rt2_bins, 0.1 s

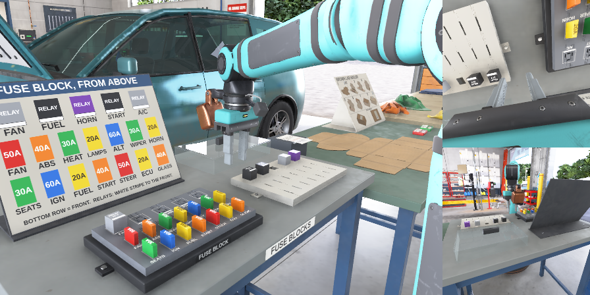R 522 -320 91, 1 1 -100, 19 98 1, 42. Camera 123 389 354, 51 -81 -28, -85 -53 1

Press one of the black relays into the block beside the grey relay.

0 127 121 124 128 128 128 159
